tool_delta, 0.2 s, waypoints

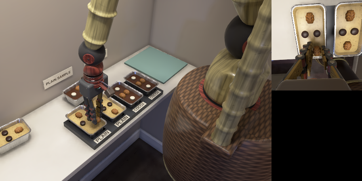R -103 704 689, 0 100 2, 65 -1 76, 22. Base. Camera 796, 4 64 77, 100 -7 0

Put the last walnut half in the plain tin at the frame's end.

R500486500502500500498 B500500500
